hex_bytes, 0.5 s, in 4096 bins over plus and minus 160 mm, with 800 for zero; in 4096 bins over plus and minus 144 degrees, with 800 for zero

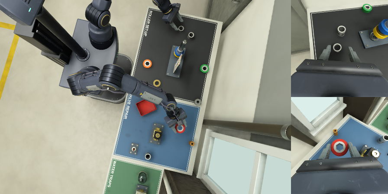R 197 1100 -71, 37 70 -61, -85 0 -52, 57. L 215 1188 584, 61 71 -35, -50 0 -86, 56. Base. Camera 1252, 0 100 9, 100 0 0

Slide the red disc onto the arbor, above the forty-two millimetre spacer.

6664CB30087E7FC77E8987DB7C98D48048067FC7D0800800800
